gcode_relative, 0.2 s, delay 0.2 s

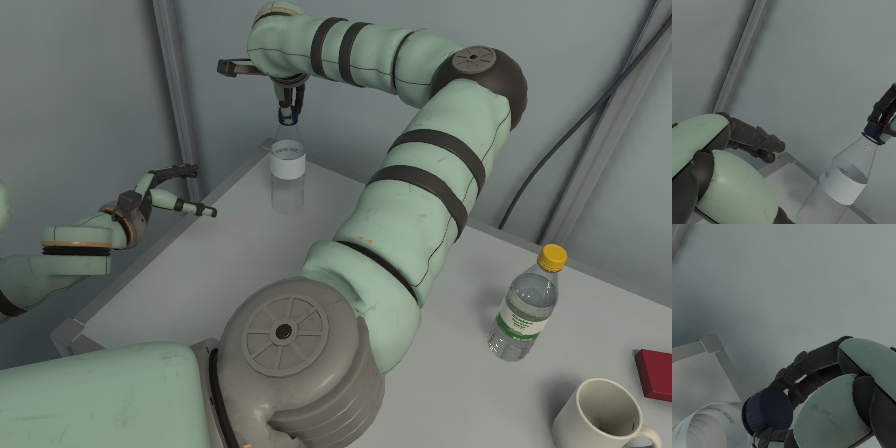R 621 -341 983, 0 0 -100, 90 -44 0, 22, tips 11 23 104, 21 59 105, 5 56 105. L 505 -181 948, 16 -94 -31, -98 -17 0, 81, tips 13 10 103, 18 -88 105, 3 -89 106. Camera -107 -184 1494, 66 -23 -72, -27 -96 5

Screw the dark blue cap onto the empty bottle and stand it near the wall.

T1 G91 G1 X0.0 Y0.0 Z0.0 A0.0 B0.0 C0.0 S28.1
T1 M100 (thumb) 0.0 -2.5 0.2
T1 M100 (index) -0.1 0.9 0.1
T1 M100 (middle) -0.1 2.0 0.1
